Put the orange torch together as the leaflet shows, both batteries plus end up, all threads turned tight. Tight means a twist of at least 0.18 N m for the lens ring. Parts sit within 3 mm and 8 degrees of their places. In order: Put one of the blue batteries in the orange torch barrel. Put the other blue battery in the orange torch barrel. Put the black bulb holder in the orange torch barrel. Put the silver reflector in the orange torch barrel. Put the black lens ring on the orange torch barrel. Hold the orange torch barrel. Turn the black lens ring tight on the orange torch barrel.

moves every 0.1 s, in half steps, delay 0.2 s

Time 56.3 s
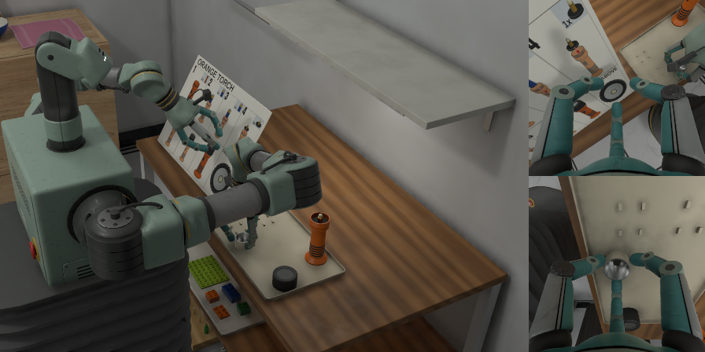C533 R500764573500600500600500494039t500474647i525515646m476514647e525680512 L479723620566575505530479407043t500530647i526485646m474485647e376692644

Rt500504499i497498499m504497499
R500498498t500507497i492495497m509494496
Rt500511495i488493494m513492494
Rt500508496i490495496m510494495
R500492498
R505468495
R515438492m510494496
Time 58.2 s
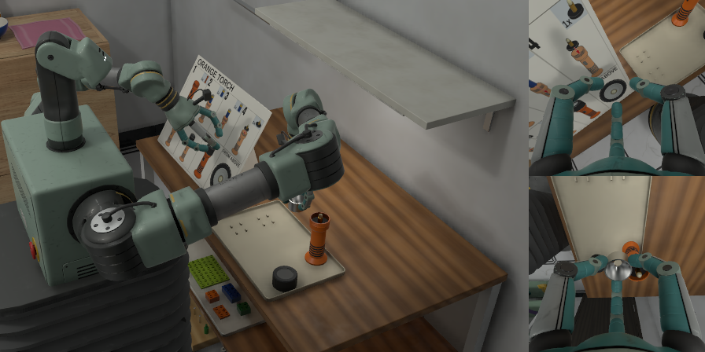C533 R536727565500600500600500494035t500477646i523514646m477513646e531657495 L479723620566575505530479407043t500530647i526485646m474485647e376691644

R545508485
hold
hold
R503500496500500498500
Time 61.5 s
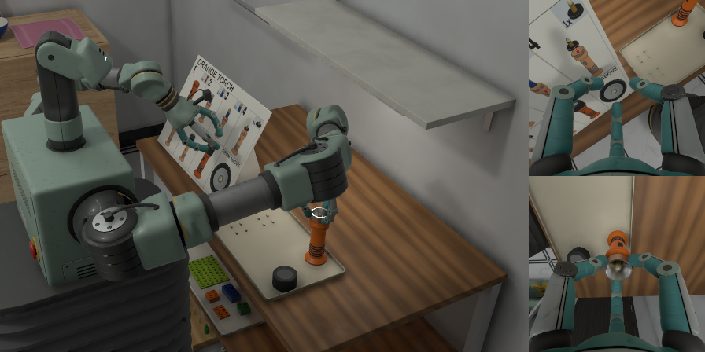C533 R545735562500600500600500494037t500476647i524514647m477514647e533662493 L479723620566575505530479407043t500530647i526485646m474485647e376691644

R497484495
R490466488t500496500i501501500m499501500
R478452474t500494500i502501500m497501500
R458454447500498500500t500486501i509505501m490505501
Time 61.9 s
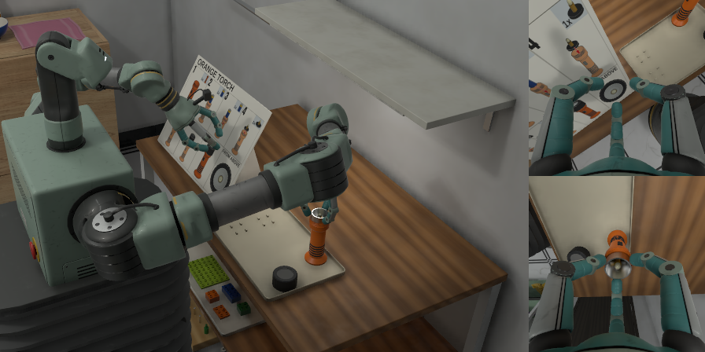C533 R545734562500600500600500494043t500473646i526516646m474515646e533661493 L479723620566575505530479407043t500530647i526485646m474485647e376691644

R435468421t500487500i511506500m489506500
R420494403500496500500t500490500i509505500
R415518398
R421552407500496502500
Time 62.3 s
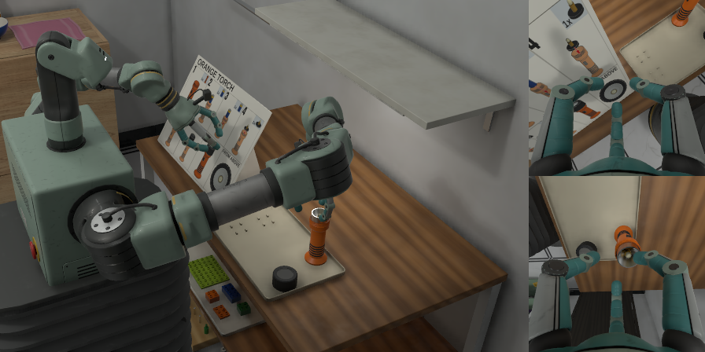C533 R539728555501600500600499495064t500460647i534520647m465520647e535656483 L479723620566575504530479407043t500530647i526485646m474485647e376691644

R433580425
R453602448500496502500
R473610467500496502500
R486602484
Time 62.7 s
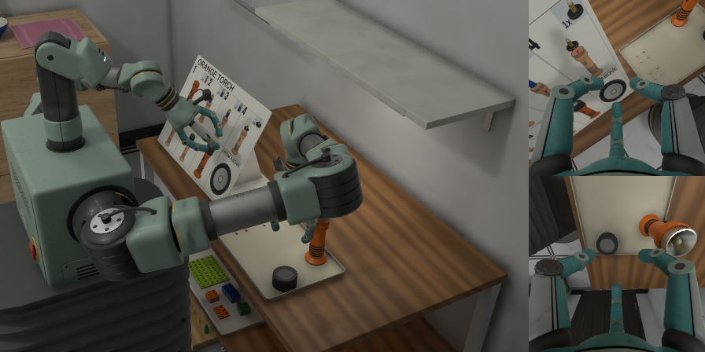C533 R528735542501600500600499497070t500457646i537522646m463521646e538660474 L478723620566575505530479407043t500530647i526485646m474485647e376691644

R493584491
R497554495
hold
R498510498
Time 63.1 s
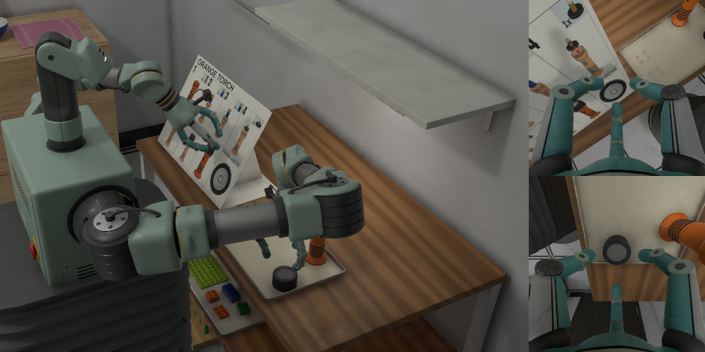C533 R525751539500600500600500498070t500457646i537522646m462521646e539669474 L479723620566575504530479407043t500530647i526485646m474485647e376691644

hold
hold
hold
hold
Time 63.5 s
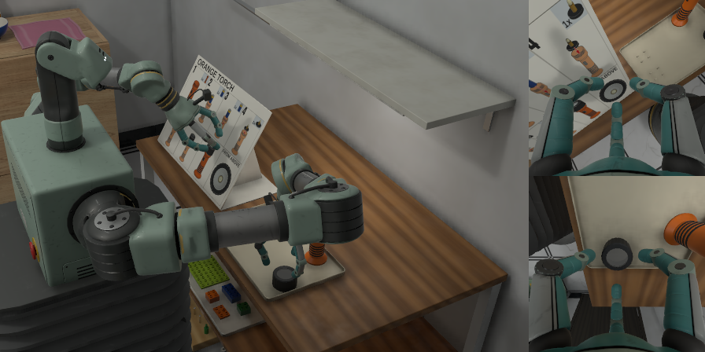C533 R525753539500600500600500498070t500457646i537522646m462521646e539670474 L478723620566575505530479407043t500530647i526485646m474485647e376691644

R500516498
R500534498
R500548498
R500548498
R498540498
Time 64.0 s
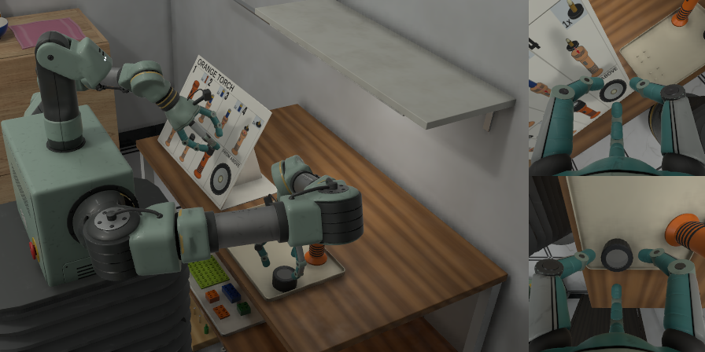C533 R525756539500600500600500498070t500457646i537522646m462521646e539673475 L478723620566575505530479407043t500530647i526485646m474485647e376691644

R498532498t500504500i497498500m504498500
R498520498t500505500i496497500
R498512498m504498500
Rt500505500i496498500m504498500
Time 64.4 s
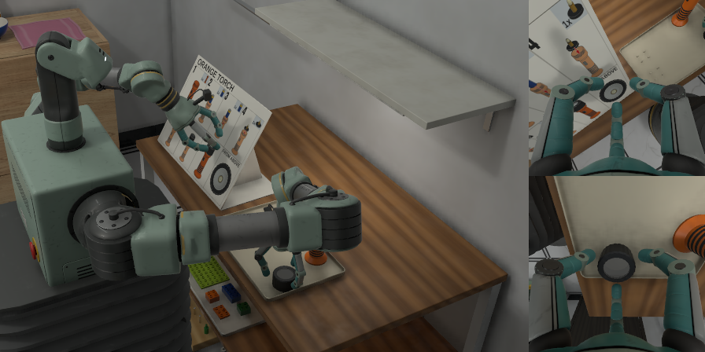C533 R525762539500600500600500498068t500459646i536521646m464521646e539677475 L479723620566575505530479407043t500530647i526485646m474485647e376691644

Rt500505500i496498500m504498500
Rt500505500i496498500m504498500
Rt500505500i496498500m504498500
Rt500499500i496498500m499500500
